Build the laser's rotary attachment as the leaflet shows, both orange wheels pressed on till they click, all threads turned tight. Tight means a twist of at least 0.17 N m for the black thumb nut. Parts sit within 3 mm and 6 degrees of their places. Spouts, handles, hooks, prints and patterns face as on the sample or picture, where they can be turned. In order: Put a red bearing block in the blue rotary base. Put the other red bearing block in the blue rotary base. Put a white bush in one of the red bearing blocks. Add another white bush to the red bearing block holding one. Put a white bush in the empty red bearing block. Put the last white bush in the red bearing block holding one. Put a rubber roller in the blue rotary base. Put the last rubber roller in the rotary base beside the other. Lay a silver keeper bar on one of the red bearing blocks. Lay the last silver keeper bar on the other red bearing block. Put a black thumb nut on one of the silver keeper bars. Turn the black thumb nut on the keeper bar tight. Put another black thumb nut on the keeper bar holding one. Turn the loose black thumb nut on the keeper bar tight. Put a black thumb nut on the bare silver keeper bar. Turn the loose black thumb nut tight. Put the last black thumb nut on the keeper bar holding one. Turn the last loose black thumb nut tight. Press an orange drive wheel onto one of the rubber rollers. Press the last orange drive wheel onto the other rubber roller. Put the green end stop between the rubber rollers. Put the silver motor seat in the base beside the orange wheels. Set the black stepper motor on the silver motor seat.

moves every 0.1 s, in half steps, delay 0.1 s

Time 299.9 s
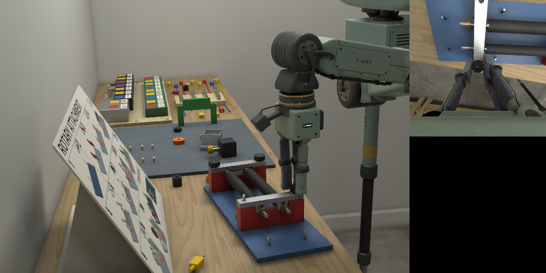C517 R542602495500600500490500599023e618562540

R497500501500616500500
R497500501500618500500
R497500501500614500500e501492503
R497500501500616500500
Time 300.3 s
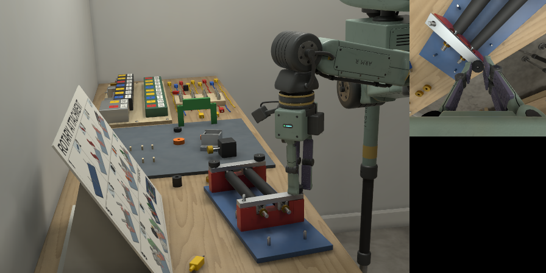C517 R542602494500600500566500575023e618563539

R497500501500616500500
R497500501500616500500
R497500501500616500500
R499500502500616500500e501490503
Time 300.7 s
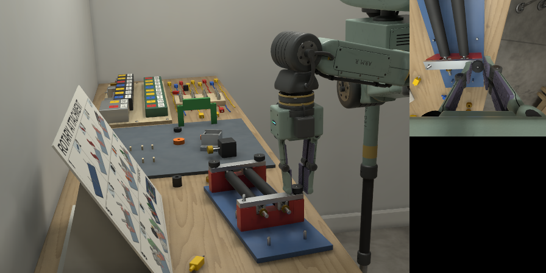C517 R542602494500600500600500502023e617564539

R499500502500610500510
R499500502500574500508
R499500502500536500500
R500500500500508500500
